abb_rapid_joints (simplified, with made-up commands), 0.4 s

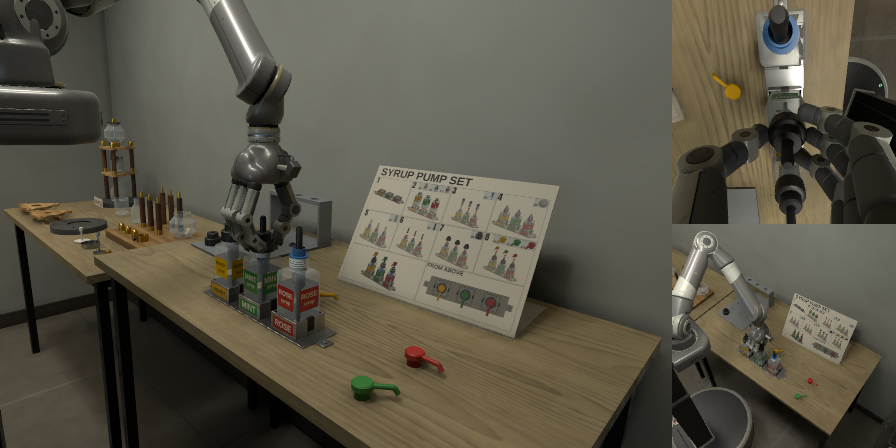R joints -36 57 -57 133 69 53 75, 421 -110 154, 0 0 -100, -99 -12 0, 40, tips 0 -29 176, 30 24 177, 0 34 179, -30 24 177. Torso joints 925. Base. Camera 88 -882 381, 52 82 -23, 85 -53 3
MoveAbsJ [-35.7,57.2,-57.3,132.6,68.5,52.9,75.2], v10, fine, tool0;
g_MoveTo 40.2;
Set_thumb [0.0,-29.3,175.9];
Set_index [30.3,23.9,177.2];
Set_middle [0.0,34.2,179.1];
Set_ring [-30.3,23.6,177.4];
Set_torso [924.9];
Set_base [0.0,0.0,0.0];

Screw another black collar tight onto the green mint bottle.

MoveAbsJ [-36.8,59.0,-58.9,132.7,69.3,55.6,89.7], v20, fine, tool0;
g_MoveTo 25.4;
Set_thumb [0.0,-25.1,174.9];
Set_index [30.3,24.0,177.3];
Set_middle [0.0,22.0,176.1];
Set_ring [-30.3,24.6,177.4];
